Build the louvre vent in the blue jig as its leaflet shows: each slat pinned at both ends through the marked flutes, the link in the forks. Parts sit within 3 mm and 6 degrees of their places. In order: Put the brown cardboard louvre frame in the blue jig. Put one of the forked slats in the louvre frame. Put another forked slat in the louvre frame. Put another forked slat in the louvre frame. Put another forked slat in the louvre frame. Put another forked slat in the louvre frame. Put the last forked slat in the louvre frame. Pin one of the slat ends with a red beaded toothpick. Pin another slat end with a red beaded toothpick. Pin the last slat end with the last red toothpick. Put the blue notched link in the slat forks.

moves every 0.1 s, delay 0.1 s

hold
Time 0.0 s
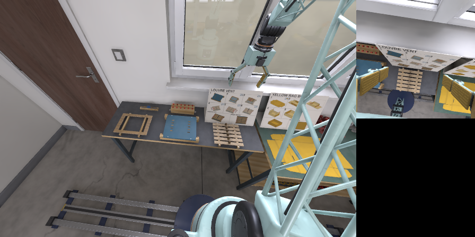C550 R621621422500600500599500488176e589470330 E506550

E494500
E482500
E473500
E476500
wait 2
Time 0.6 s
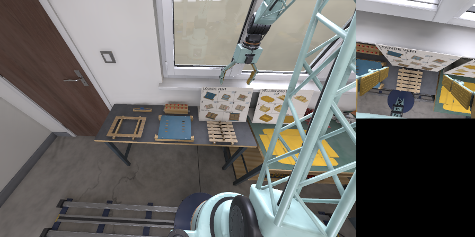C550 R605621431500600500600500496176e581470337 E501550

hold
hold
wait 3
B500505500
B500515500
B500528500
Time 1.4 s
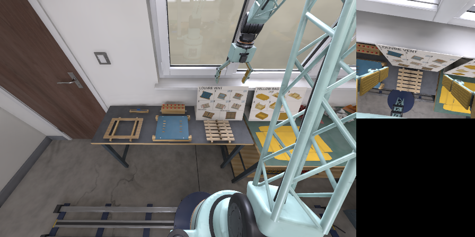C550 R600621433500600500600500498176e579470339 E500550

B500540500
B501549500
B501556501
B500561501
B500564500
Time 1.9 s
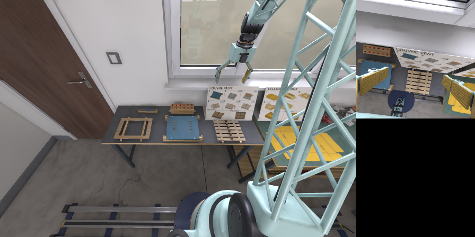C550 R600622433500600500600500498176e582470338 E500550

B501563500
B501561500
B500556501
B500549500
B500539500
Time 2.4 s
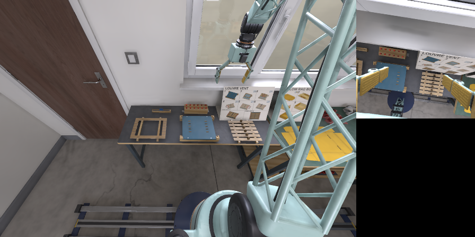C550 R600621433500600500600500498176e581470339 E500550

B500529500
B500517501
hold
hold
hold
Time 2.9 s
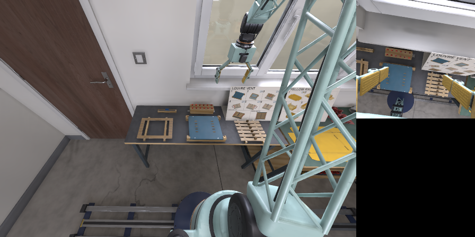C550 R600621433501600500600499498176e578470339 E500550

hold
hold
hold
R494502498500500500460
R487503496500500500460
R474506492500500500460
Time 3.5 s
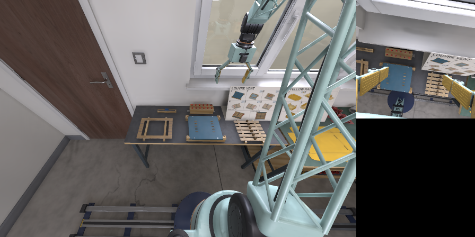C550 R599622433500600500600500498175e578470339 E500550

R462510488500500500460
R449514484500500500460
R441515482500500500460
R437515480500500500460
R437516480500500501460
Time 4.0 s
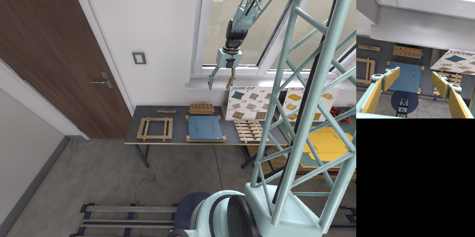C550 R578627427501600500600499497106e567467337 E500550

R437516479499500501460
R437516480499500502469
R436516480
R437517480
R436517480
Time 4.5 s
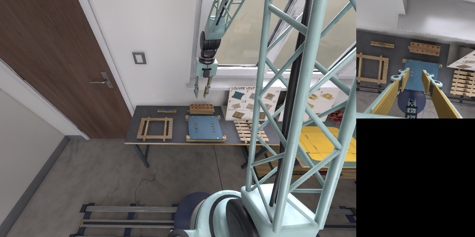C550 R545636417502600501600498497046e549466336 E500550

R436517480
R437517480499501502500
R439516481
R445514483
R453512485
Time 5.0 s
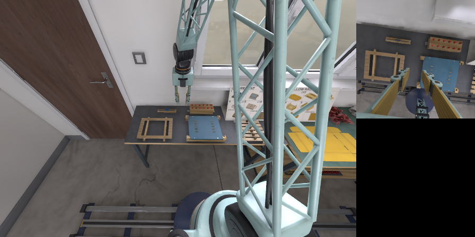C550 R512645408502600500600498496046e530468336 E500550

R462510488
R470508490
R480505494
R488503497
R495502499
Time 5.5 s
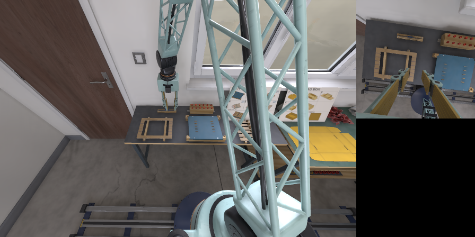C550 R493649402502600500600498496046e519471335 E500550

hold
hold
hold
hold
hold
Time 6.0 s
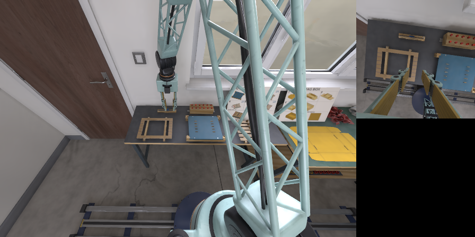C550 R492650402500600500600500496046e518471336 E500550

R500503500e500503499
R500509500e500509499
R500517500e500517500
R499523500e499522501
R500528500e499525503
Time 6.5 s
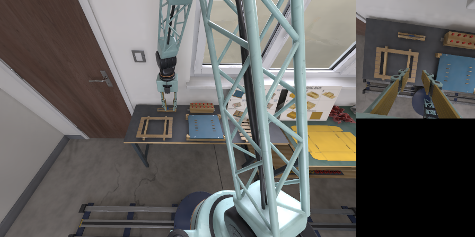C550 R492650402500600500600500496046e518470336 E500550

R500527500e499524503
R500523500e500521500
R500520500e500520499
R500520500e500520499
R500521500e500521499
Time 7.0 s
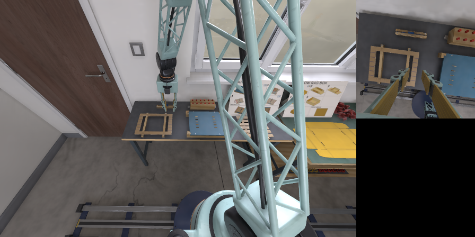C550 R492652402500600500600500496046e518471337 E500550

R500522500e500522500
R500521500e500521499
R500522500e500522500
R500521500e500521499
R500521500e500521499
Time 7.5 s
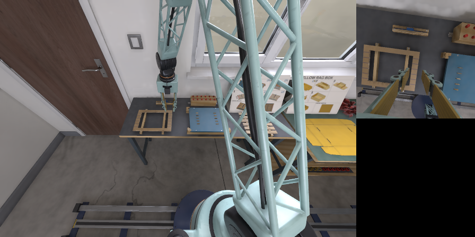C550 R492651402500600500600500496046e518471337 E500550

R500517500e501519497
R500511500e502514496
hold
hold
hold
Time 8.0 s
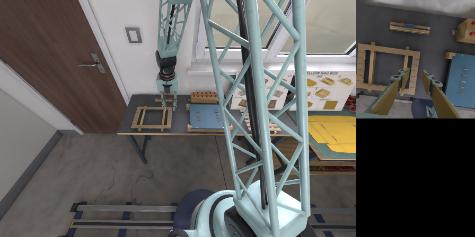C550 R492649402500600500600500496046e518471336 E500550

hold
hold
R499506497
R498512494
R498521490
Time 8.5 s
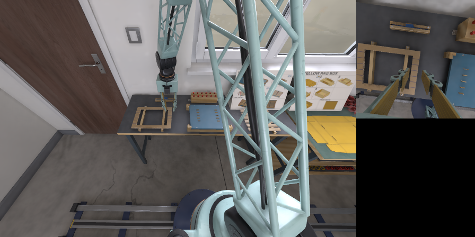C550 R492651401500600500600500496046e518471336 E500550

R498525488
R498527490
R499523493
R500517497
R500512499
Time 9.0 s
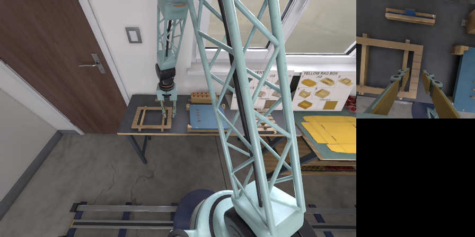C550 R491663396500600500600500496046e514477341 E500550

hold
R500502500
hold
R500501500500499500472
hold
R500500500
